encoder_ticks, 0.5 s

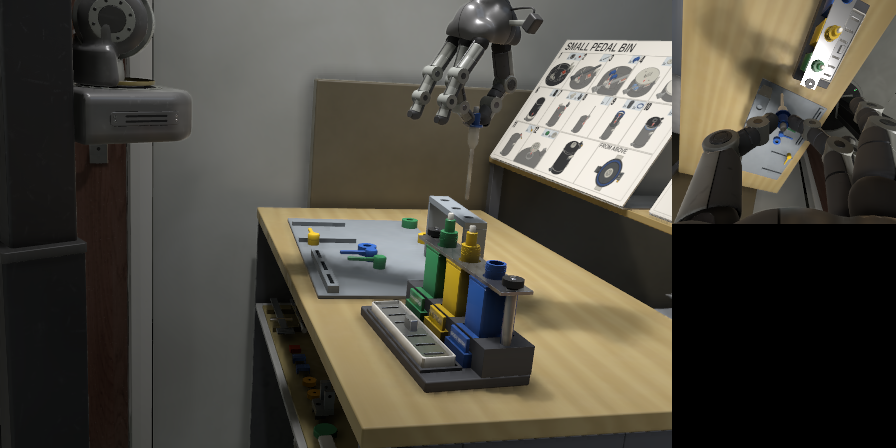R joints 28 31 -23 88 -9 76 113, 473 -419 1147, -2 0 -100, -99 15 2, 10, tips 0 -19 175, 30 95 176, 0 14 178, -30 98 176. Torso joints 866. Base. Camera -450 -1146 1234, 64 73 -24, 76 -65 6
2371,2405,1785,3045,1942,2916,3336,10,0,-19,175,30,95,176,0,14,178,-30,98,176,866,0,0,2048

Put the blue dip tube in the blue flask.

2518,2453,1759,2966,1947,2962,3170,0,0,-10,171,30,94,176,0,-2,171,-30,97,176,866,0,0,2048
